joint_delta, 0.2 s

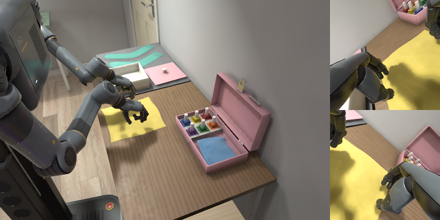R joints 13 2 -74 85 -23 -73 73, 375 151 63, -1 0 -100, 99 17 -1, 36, tips 17 20 123, 26 73 124, 6 73 124, -13 40 66. L joints -29 66 -34 120 -14 -40 84, 345 330 64, -1 -1 -100, -98 -18 1, 36, tips 17 -21 124, 26 -73 124, 6 -73 124, -13 -40 67. Torso joints 792. Base. Camera 378 -701 793, 12 77 -63, 98 -19 -5

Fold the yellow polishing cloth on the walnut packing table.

R495494494478493516515499t500500500i500501501r500500500 L492484502470479525504500t500500500i500500500m500500500r500499500 B500500500
